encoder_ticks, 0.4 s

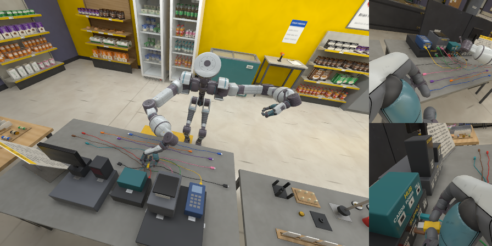R joints 114 31 -77 77 27 -98 142, 1008 -261 104, 61 -2 -79, -1 -100 2, 3, tips 24 41 133, 27 72 135, 9 56 79. L joints 123 111 -69 107 148 -78 3, 441 520 346, -20 -73 -65, -97 26 1, 10, tips 24 -36 133, 26 -80 135, 9 -55 93. Torso joints 292. Base. Camera 1491 18 1013, -74 -9 -67, -20 98 9
3341,2399,1174,2926,2350,935,3665,3,24,41,133,27,72,135,9,56,79,3449,3306,1263,3262,3727,1159,2080,10,24,-36,133,26,-80,135,9,-55,93,292,0,0,2048

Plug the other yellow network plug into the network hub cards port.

3356,2333,1176,2808,2347,884,3672,0,27,64,121,32,51,122,9,56,78,3449,3307,1262,3263,3728,1160,2080,10,24,-36,133,26,-80,135,9,-55,92,292,0,0,2048
